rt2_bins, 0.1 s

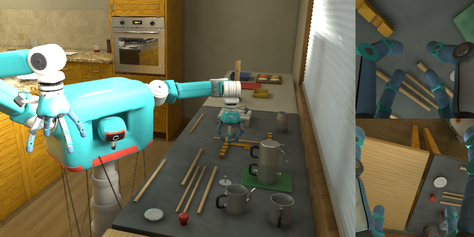R 408 -348 320, 0 0 -100, 0 100 0, 126, tips 0 -73 123, 72 0 123, 0 72 123, -72 0 123. L 400 388 118, 2 1 -100, 81 58 2, 40, tips 0 26 123, 27 0 123, 0 -27 123, -27 0 123. Base. Camera 1217 -659 664, -70 64 -33, 67 74 0

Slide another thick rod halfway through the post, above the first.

0 128 128 128 128 128 128 0 128 128 128 128 128 128 128 128 128 128 128 128 132 111 124 128 128 154 174 128 128 128 128 128 128 128 128 128 128 128 128 128 128 128
